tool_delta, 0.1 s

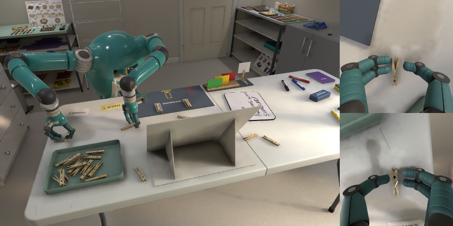R -533 699 822, 0 100 -1, -100 0 4, 24, tips 0 -21 130, 12 20 131, -12 20 130. L -209 701 922, 0 100 0, 55 0 -84, 24, tips 0 22 129, 12 -19 130, -12 -20 130. Base. Camera 1451, -2 57 82, 100 3 0

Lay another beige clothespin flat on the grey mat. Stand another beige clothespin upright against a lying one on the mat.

R500500506t500501500i500500500m500500500 L500500506500500500501t500500500i500500500m500500500 B500500500
